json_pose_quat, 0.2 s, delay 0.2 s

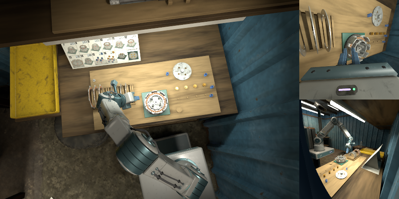R 492 147 126, 10 -56 -82, 2 -82 56, 12. Base. Camera 284 122 1128, 18 -5 -98, -23 -97 0
{"arm": {"position": [0.492, 0.147, 0.126], "rotation": [0.295, 0.954, 0.024, 0.045], "gripper": 0.012}, "base": [0.000, 0.000, 0.000]}

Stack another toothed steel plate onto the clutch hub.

{"arm": {"position": [0.519, 0.150, 0.138], "rotation": [0.150, 0.988, -0.013, 0.024]}}
